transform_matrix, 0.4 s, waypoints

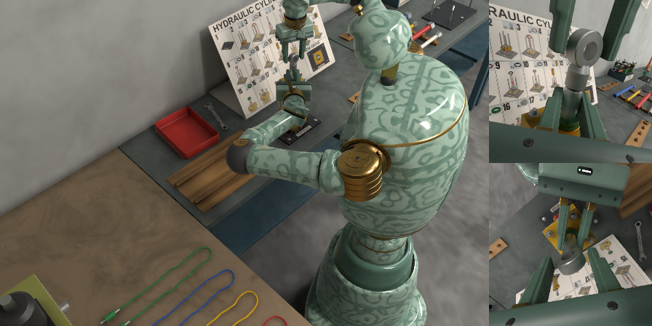R 407 -240 297, 0 1 -100, 72 69 0, 46. L 407 -240 229, 36 -93 -4, -93 -36 0, 22. Base. Camera -29 1064 1271, 30 -61 -73, -92 -40 -4
right matrix: -0.693 0.721 -0.001 0.407 0.721 0.693 0.005 -0.240 0.005 0.002 -1.000 0.297; gripper: 0.046
left matrix: 0.013 -0.932 0.361 0.407 -0.034 -0.362 -0.932 -0.240 0.999 0.000 -0.036 0.229; gripper: 0.022
base: 0.000 0.000 0.000

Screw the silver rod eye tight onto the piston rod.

right matrix: -0.993 -0.117 -0.006 0.408 -0.117 0.993 0.001 -0.239 0.006 0.002 -1.000 0.297
left matrix: 0.014 -0.932 0.361 0.408 -0.035 -0.361 -0.932 -0.240 0.999 0.000 -0.038 0.229; gripper: 0.000
